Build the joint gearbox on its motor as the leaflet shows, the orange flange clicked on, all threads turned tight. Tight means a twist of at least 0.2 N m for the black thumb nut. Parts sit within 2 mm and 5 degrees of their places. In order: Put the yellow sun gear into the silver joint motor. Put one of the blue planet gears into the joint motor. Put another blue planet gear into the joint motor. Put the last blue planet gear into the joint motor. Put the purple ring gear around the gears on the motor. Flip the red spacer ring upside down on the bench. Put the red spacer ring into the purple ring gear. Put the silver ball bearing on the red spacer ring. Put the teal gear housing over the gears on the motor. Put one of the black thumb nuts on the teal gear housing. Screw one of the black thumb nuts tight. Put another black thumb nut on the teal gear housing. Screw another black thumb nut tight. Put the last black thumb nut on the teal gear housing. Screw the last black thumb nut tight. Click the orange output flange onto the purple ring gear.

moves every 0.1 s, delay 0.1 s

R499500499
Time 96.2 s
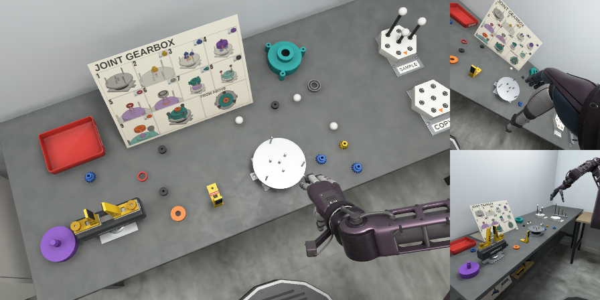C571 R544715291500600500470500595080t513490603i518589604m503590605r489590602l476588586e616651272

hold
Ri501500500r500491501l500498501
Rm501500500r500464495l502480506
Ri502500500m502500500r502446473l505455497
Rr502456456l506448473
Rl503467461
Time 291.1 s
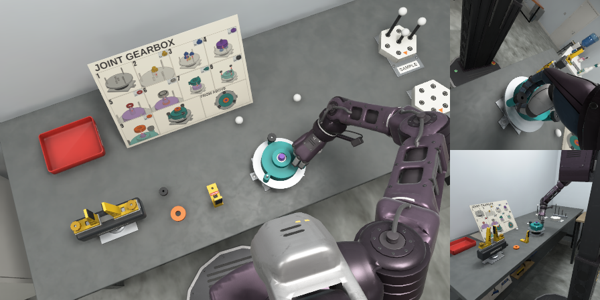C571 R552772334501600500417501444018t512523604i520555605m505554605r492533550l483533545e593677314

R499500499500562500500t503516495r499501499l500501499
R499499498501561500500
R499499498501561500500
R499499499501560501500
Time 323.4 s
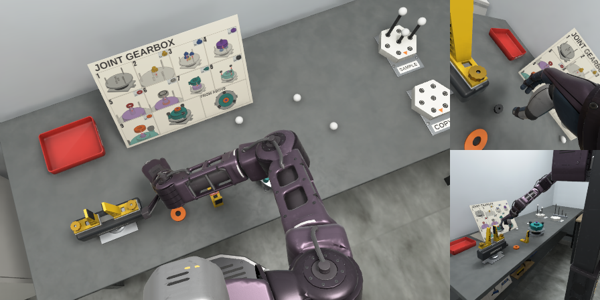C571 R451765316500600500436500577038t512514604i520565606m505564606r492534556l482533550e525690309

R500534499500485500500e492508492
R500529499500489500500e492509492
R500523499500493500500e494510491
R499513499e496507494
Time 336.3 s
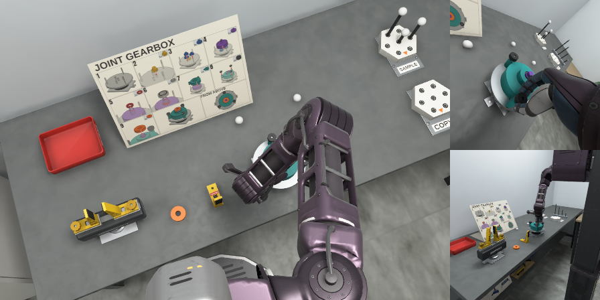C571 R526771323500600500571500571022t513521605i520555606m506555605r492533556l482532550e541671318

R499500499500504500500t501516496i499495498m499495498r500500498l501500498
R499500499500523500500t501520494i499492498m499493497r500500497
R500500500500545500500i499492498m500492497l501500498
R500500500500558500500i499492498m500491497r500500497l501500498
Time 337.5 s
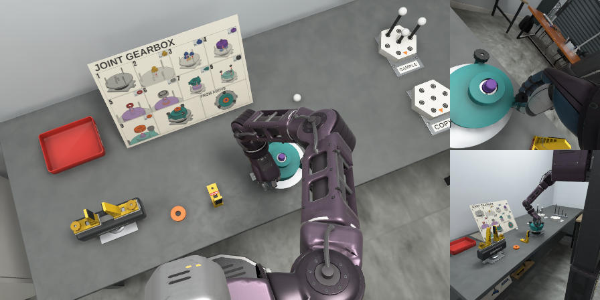C571 R526772323500600500546500411018t513524605i520555605m504555605r492533549l482533544e544678315

R499500499500559500500i498491497m501491496r500501499l500501499e529502490
R499500499500559500500
R498500499501560500500
R499500499501560501500
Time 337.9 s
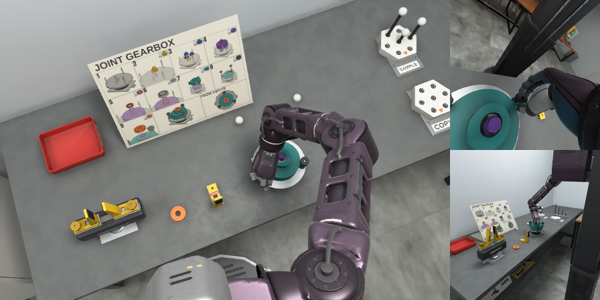C571 R526772323501600500465500406018t513524605i520555605m506555605r492534548l482534543e555679311

R499499499501560501500m499492497r499501499l500501500
R499499499500560501500
R499500499500560500500
R499500500500560500500
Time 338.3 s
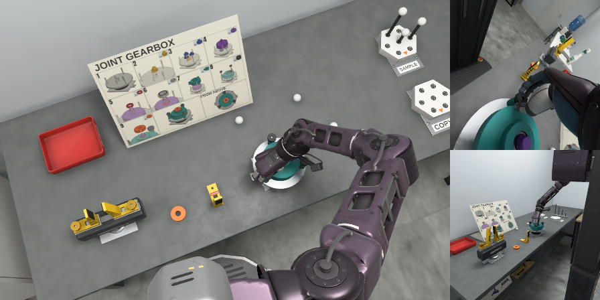C571 R526772322500600500407500463018t513523605i520554605m505555605r491535547l482535543e572677303

R498500500500560500500t501513496i499494498m500494498r500501500
R497499500501560501500t501505499i500498499m500498499
R498499500501553501500t500499500i500501500m500501500r500499500
R498499500501513500500t501498500i500504500m500503500r500499500
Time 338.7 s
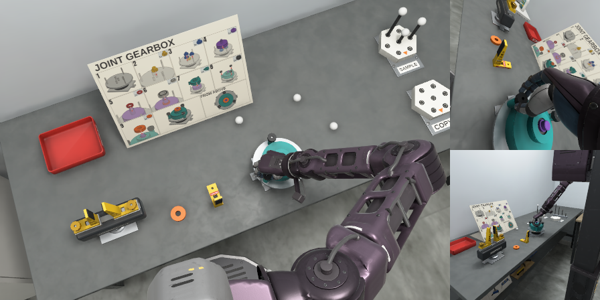C571 R526772322500600500410500544020t512522605i520554605m505555605r491535547l482535543e580673299

R498500500501470500500t501496500i500506500m500505500
R500500500500445500500t501496499m500505500r500500503l500500501
R502500500500439499500t500498499l500498505
R501500500500438499500t500499500i500501501r500499506l500499504
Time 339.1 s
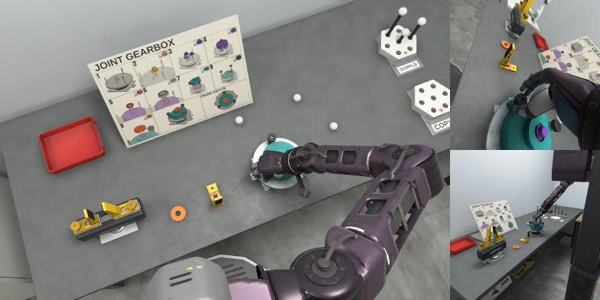C571 R526772322500600500400500508030t513517604i520560605m505560605r491534549l482535544e581675298

R499500500500438500500t499500500l500499502
R498499500500439500500r500500504l501500501
R498499500500439500500r500500502l501500501
R499499500500439499500t500501500e455503523
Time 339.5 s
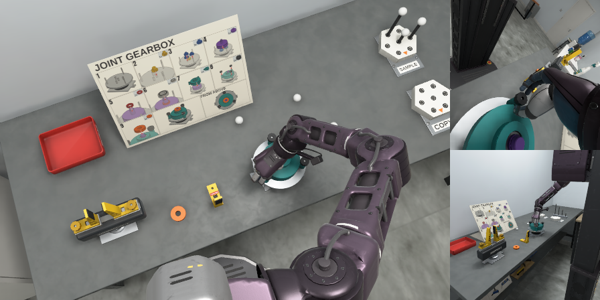C571 R526772322500600500427500431031t512517604i520561606m505561605r492534554l482533547e570680303

R499499499500439499500r500500501l500500501
R499499500500439499500l500500501e458497519
R499500500500439499500l500500501
R500499500500439499500l500500501e466492514
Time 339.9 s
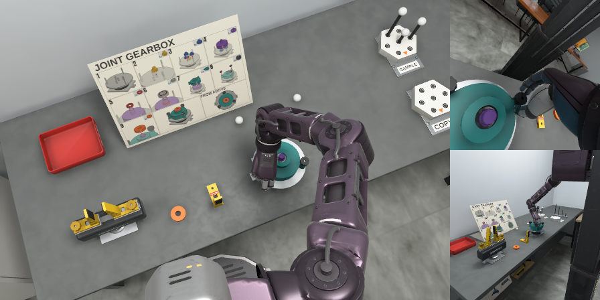C571 R526772322499600500502500400030t513518604i520561606m505561605r492534555l482533549e553680311

R499499499500438499500l500500501
R499499499500438499500
R499499499500439499500
R500499500500439499500
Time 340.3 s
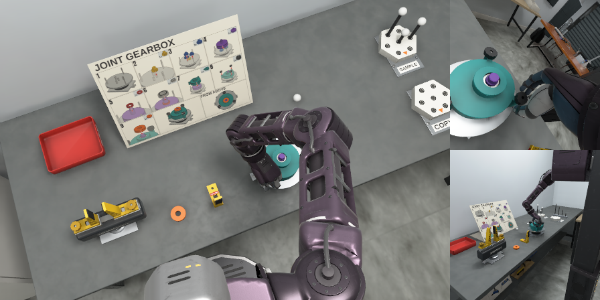C571 R526772322500600500576500435030t513518604i520560606m505561605r492534556l482533550e542677316

R500499500500439500500
R499500499500439500500
R499499499500440499500t500505500i500494499m501496500
R499499499501440500500e500493503
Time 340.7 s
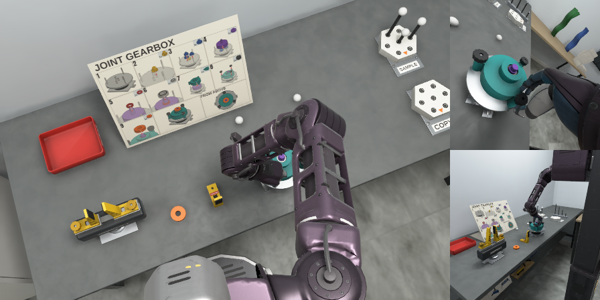C571 R526772323500600500599500515030t513518604i520560606m505561605r492534556l482533550e538673318

R499499499500445500500i500494500m500496500e513499499
R499500498500463500500t500499500i500496500m500496500
Ri500501500m500496500
Rm500496500
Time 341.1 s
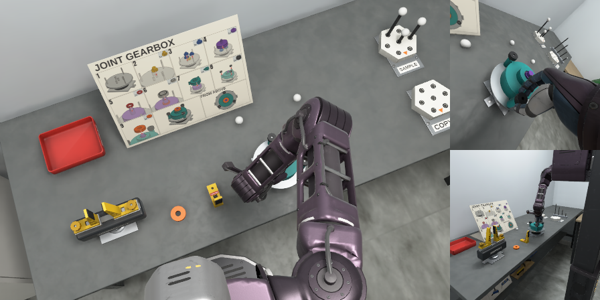C571 R526772323500600500571500570022t513520605i521555606m505556605r492534556l482533550e541671318

Rt500501500i499499500m499500500
Rt500508499i499495499m500497499r500500499
Rt501514497i499492499m500495498r500500497l500500498
R499500499500504500500t501508499i499495499m500496499l501500498
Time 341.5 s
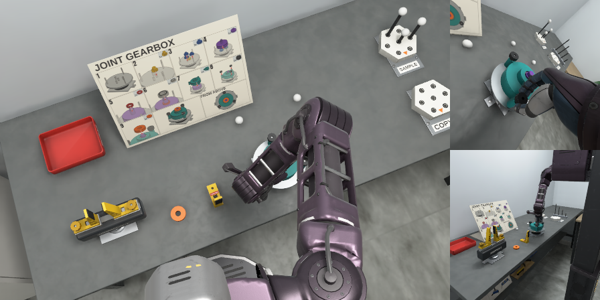C571 R526772323500600500571500570020t513522604i520555605m505555605r492534555l482533550e541671318

R500500500500523500500t501508498i499494499m500495498
R500500500501544500500t501510497i499493498r500500498l501501498
R499500499500557500500t502512497m500494498r500500498
R499500499500560500500t502514496i499493498r500500498l500500498
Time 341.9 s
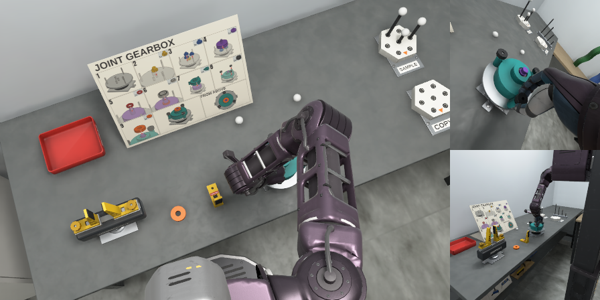C571 R526772323500600500593500537019t512522604i520554605m505555605r492534552l482534547e541673318

R499499499500560500500t503515495i498492497m499493497r500500498l500500498e497505498
R499499499500560500500t503517495m499492497r500500498
R499499499500560500500r500500498l500500498e501502499
R499499499500560500500i499491497r500501498
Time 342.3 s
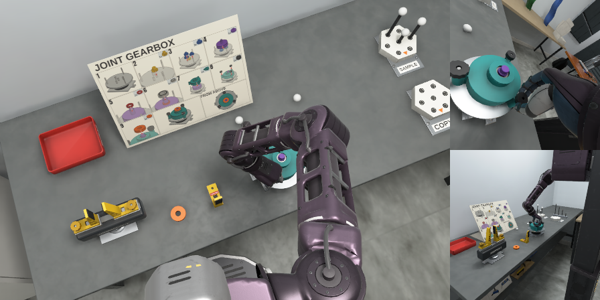C571 R526772323500600500590500456018t513523604i520554605m505554605r492534550l482534545e541676316

R498499499500560500500t502516495l500501499
R499499499500561501500
R499500499500560501500
R499500499500560500500i498490497r500501499l500501499
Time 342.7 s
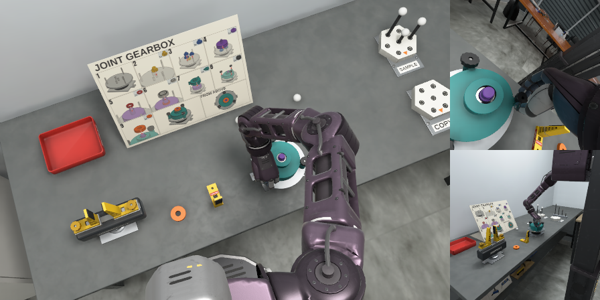C571 R526772323500600500526500404018t513523604i520554605m505554605r492534548l482535543e546679314

R499499499500559500500
R499499499500560500500
R499499499501560500500
R499500499501560500500
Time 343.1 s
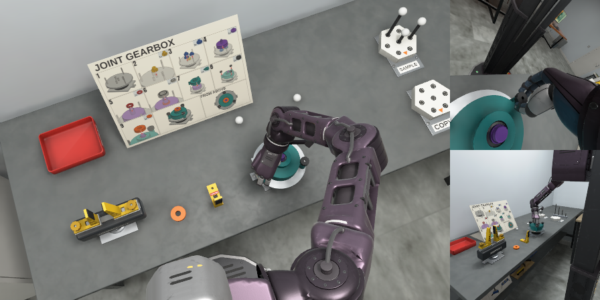C571 R526772323501600500446500416018t514523604i520554605m505554605r492535547l482536543e559680309

R499500499500560501500
R499499500500560501500
R499499500500560500500
R499500500501560500500t500512497i499493498m500495498r500501500
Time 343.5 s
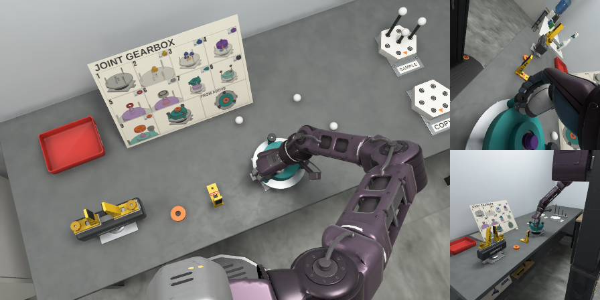C571 R526772322500600499401500483018t514523604i520554605m505554605r492535547l482536543e576677301

R498499500501561501500t500504499i500498499m500498499
R499499500501552501500t500499500i500501500m500501500r500499500
R499499500500514500500t501497500i500504500m500503500r500499500
R498500500500471499500t501496500i500505500m500505500
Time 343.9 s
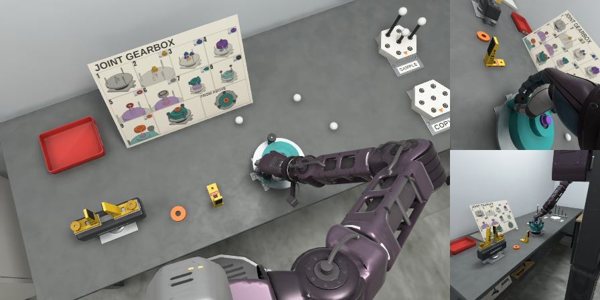C571 R526772322499600500416500554022t513521604i521555605m505555605r492535547l482536543e580672299

R499500500501445499500m500504500e500515491
R502500499501440499500
R501499499500439500500t499500500i500502500m500502500r500500502l500499502
R499500500499439500500r500499505l500499503
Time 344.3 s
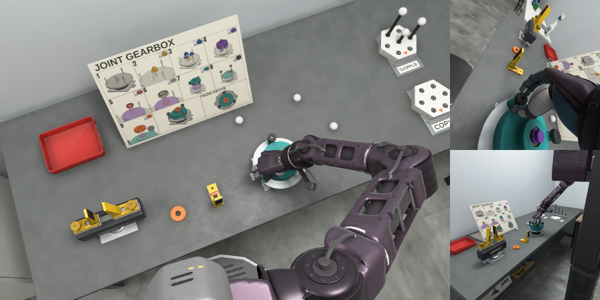C571 R526772322500600501401500487029t514517604i521559605m505559605r492535547l482536543e579676298

R498500500500439500500
R498499500500438500500l501499504
R499499499500438499500r500500502l500499503
R499499500500439499500m501500500l500500502
